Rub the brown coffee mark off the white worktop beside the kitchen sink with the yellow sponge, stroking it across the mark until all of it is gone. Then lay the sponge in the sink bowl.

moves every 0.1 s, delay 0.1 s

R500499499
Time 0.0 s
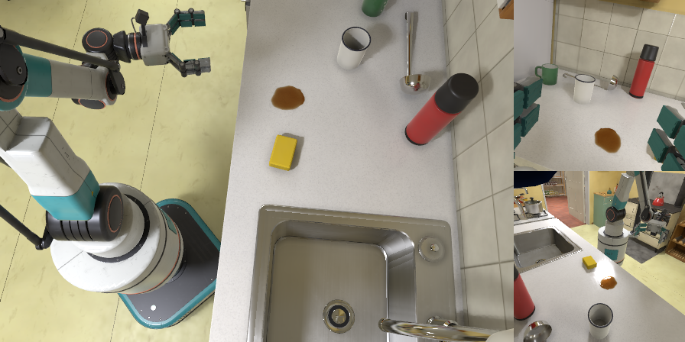C571 R472699403599507513513505401120e407609324

R500499506
R501499518
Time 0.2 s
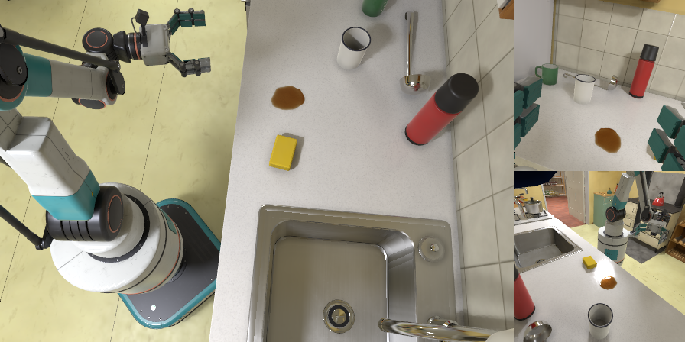C571 R472699404599507513513505401120e407610325

R501499526
R501499527
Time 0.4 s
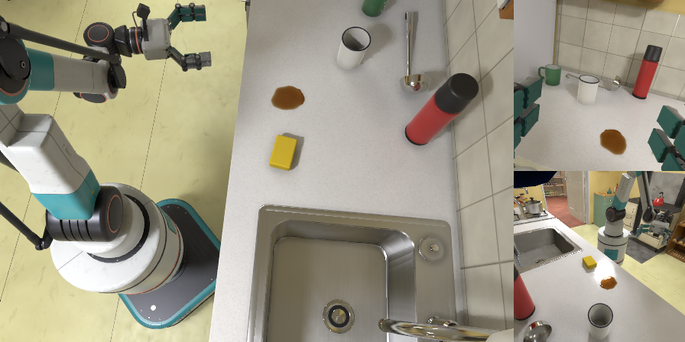C571 R472699411599507513512505401120e407611329

R501498526
R501498526
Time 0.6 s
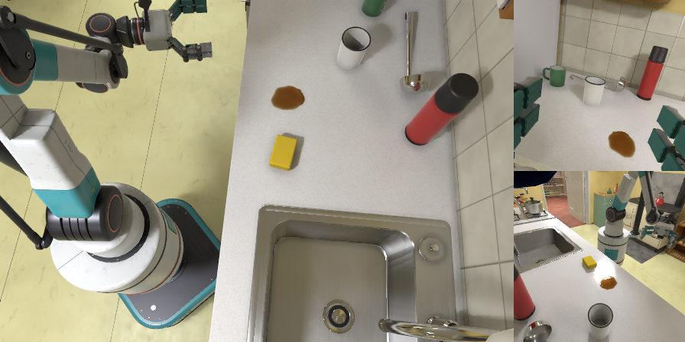C571 R472699417599507513512505401120e408612333

R501499526
R501499526
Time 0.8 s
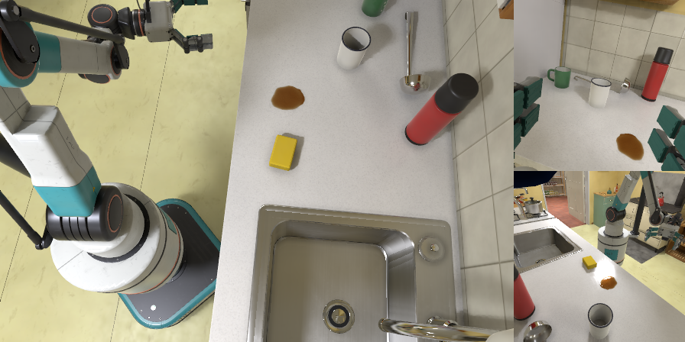C571 R473699423599507512512505401120e408614337

R507502513500501503500
R518509493501503507500
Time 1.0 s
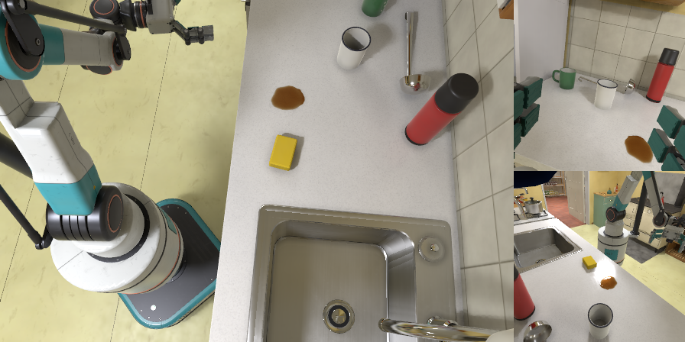C571 R474700427599509511511505401120e408615340

R527513477501504510500
R532515471500504512500
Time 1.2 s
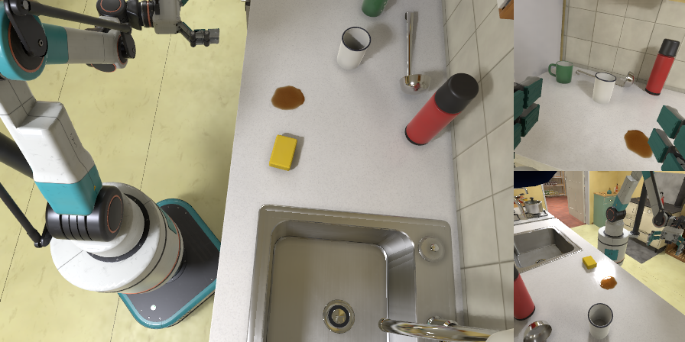C571 R480703423598516508507506400120e410614337

R532516469500504512500
R531517465500505512500
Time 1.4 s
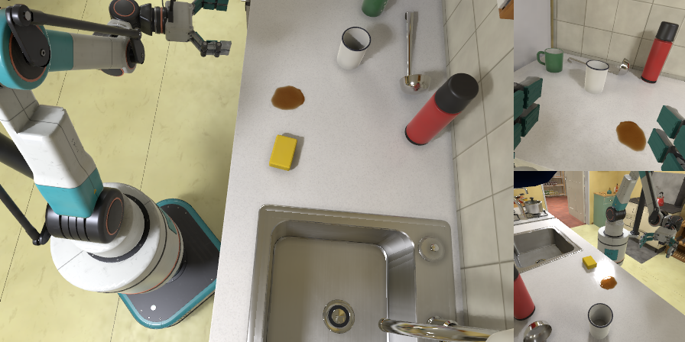C571 R488707416597525505504507400120e413612333

R530516463500505512500
R529515462501505512500
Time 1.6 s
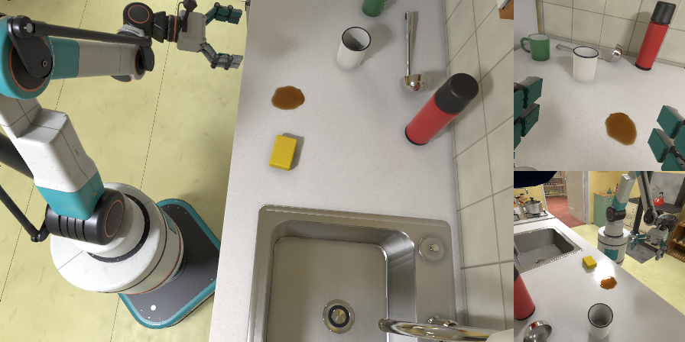C571 R495711408594534501499507400120e415611329

R528515461501505512500
R527515460500505512500
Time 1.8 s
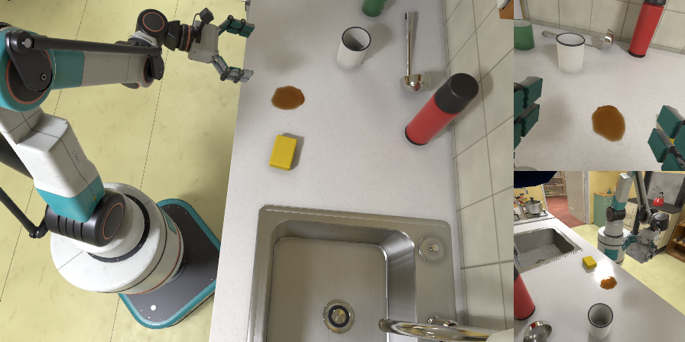C571 R501715399591542498495507400120e416610324

R526516460500505512500
R525516460500505512500
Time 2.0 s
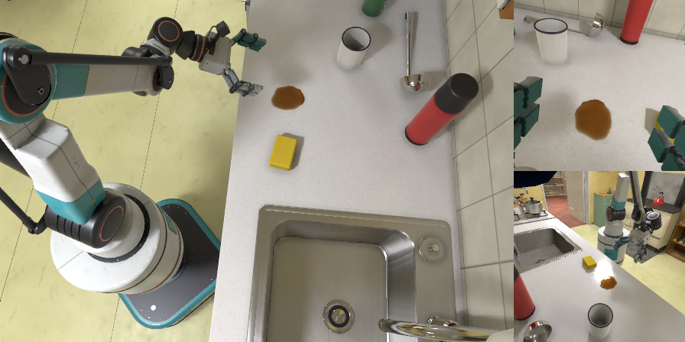C571 R507719391586550495490507401120e417609320

R524516459500505512500
R523516458500505512500
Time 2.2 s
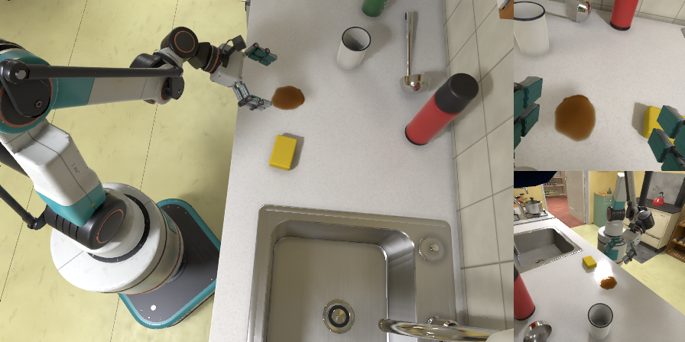C571 R513723382581558492486506401120e418608317

R521515457500505512500
R517515456500505512500
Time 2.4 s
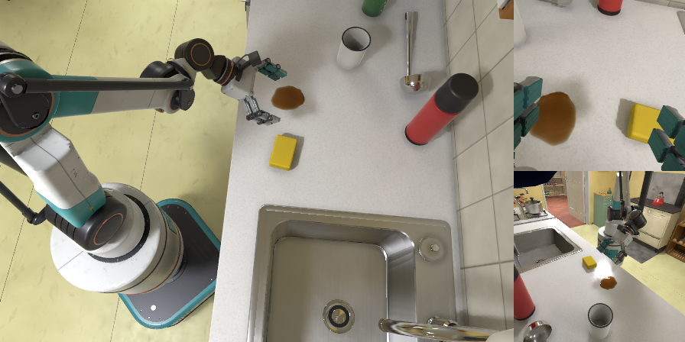C571 R518727372575566489482504402120e419608314

R511515454500505511500
R503514453500505510500
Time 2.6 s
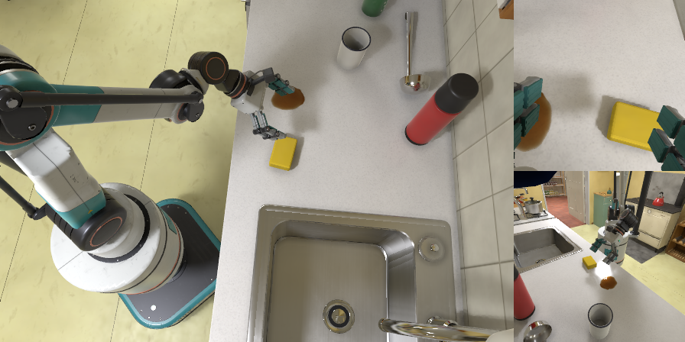C571 R520731362568572487478503402120e420608312

R499511460500505509500
R501508471500504507500
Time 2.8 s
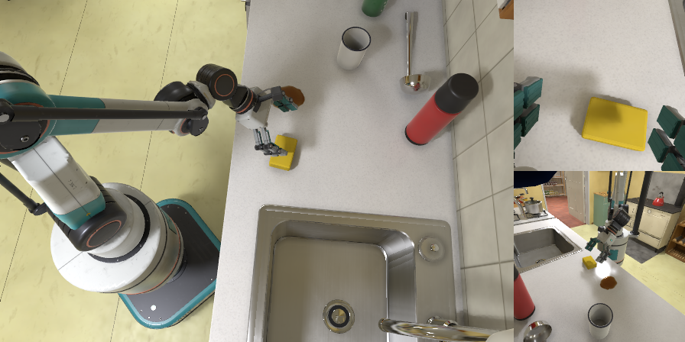C571 R520734353562577485475502403120e419607309

R502505484499502504500
R501502494
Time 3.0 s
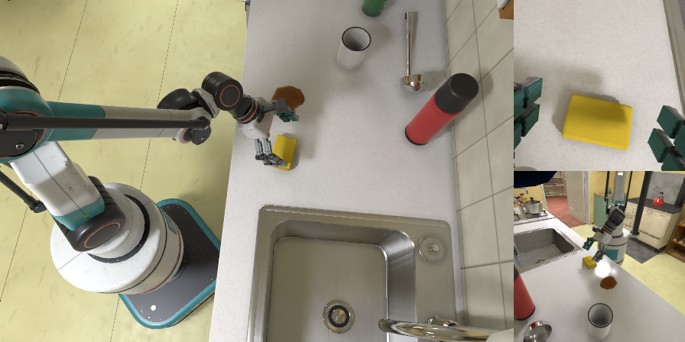C571 R521735349559579484473500404120e419607308

hold
hold
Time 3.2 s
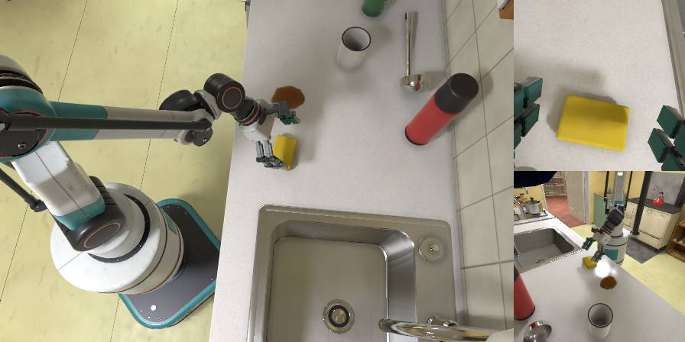C571 R521735349559579483473500404120e420607309

hold
hold
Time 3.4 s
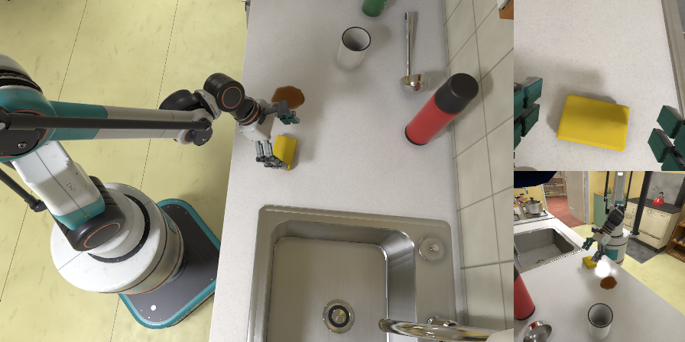C571 R521735349559579483473500404120e420607309

R499498499
R499498498
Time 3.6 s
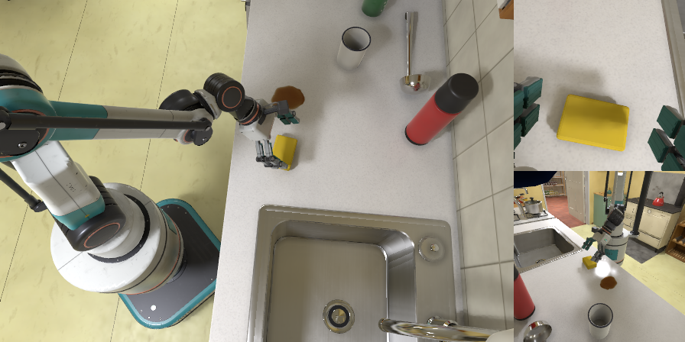C571 R521735349559579483473500404120e420607309

hold
hold
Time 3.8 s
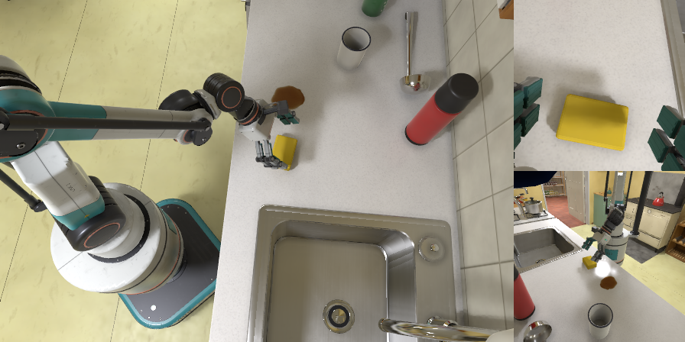C571 R521735349559579483473500404120e419607308

hold
R499505498
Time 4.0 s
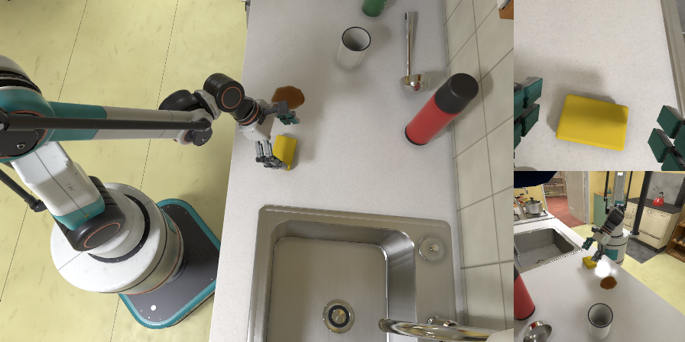C571 R521735349559579483473500404120e420607308

R499512498500500500495
R499516498
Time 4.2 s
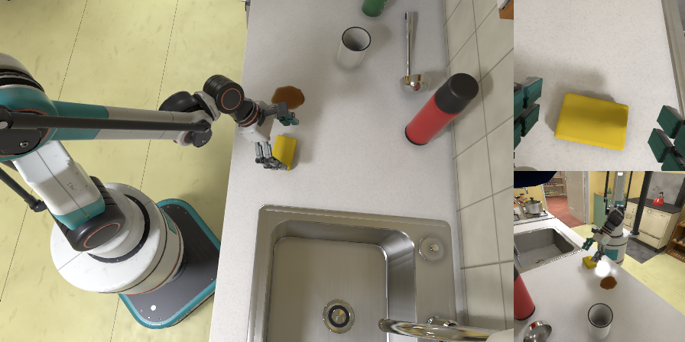C571 R521738348560579483473500404120e422608311

R499516498500500500486
R501514498
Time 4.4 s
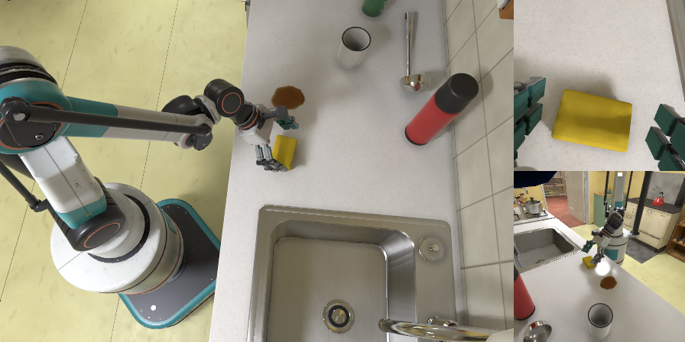C571 R521742348560578483473500404106e426609313

R502510498
R501505498
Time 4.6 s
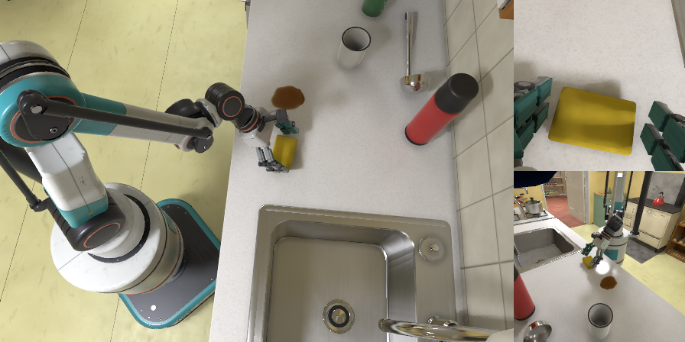C571 R521745348560578483473500404106e429610315

hold
R499499499
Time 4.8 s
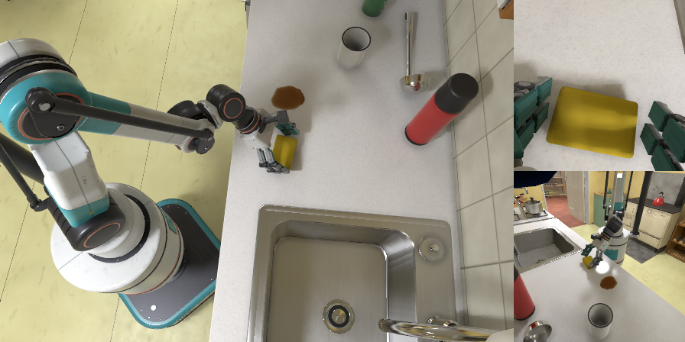C571 R521745348560578483473500404106e429610316

R499499499501500501465
hold
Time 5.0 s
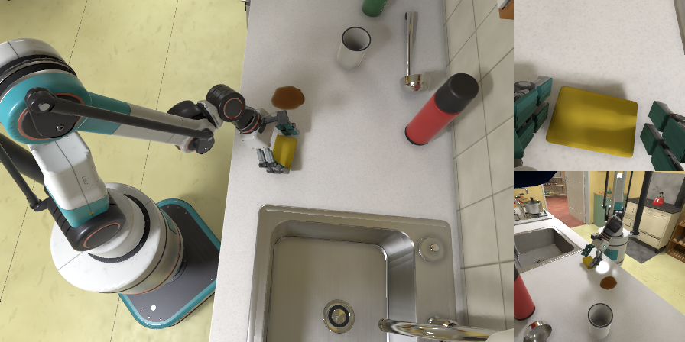C571 R521745348559579483473500404106e429610316

R500498499500500500500
hold
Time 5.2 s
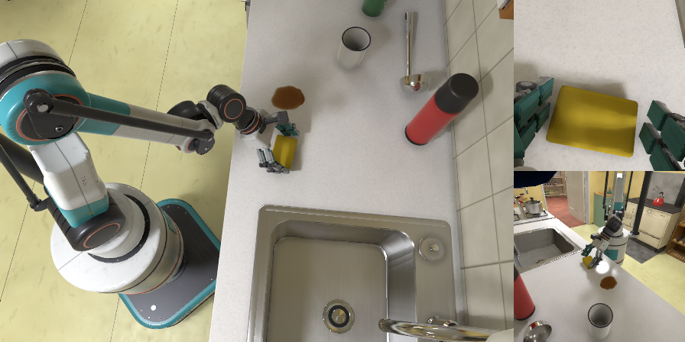C571 R521745348559579483473500404087e429610315

hold
hold
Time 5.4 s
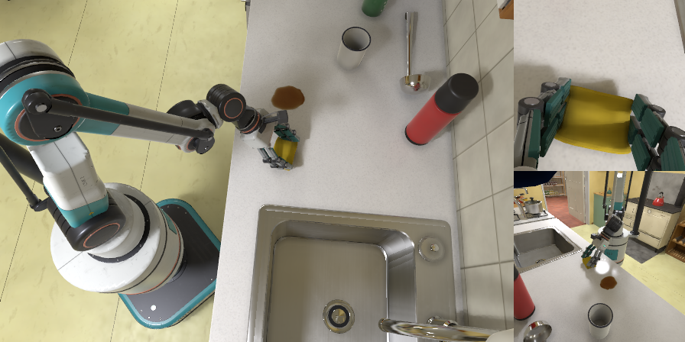C571 R521745348559579483473500404072e428610315

hold
hold
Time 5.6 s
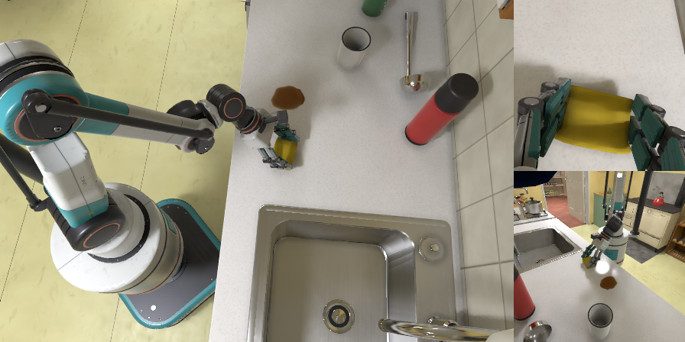C571 R521745348559579483473500404072e429610315

R499491502
R497482507
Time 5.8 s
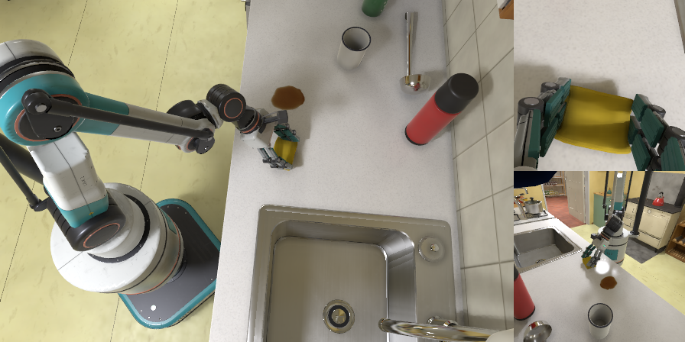C571 R521744349559579483473500404072e427609314

R493479515500496500500
R490481524500491500500
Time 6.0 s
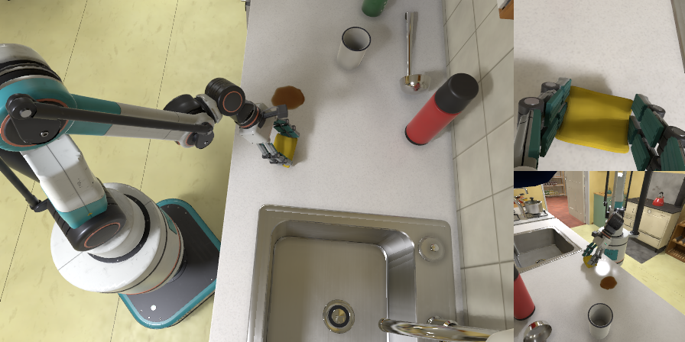C571 R520739352559579485475500403072e423608312

R487488530500487499500
R486495534500485499500
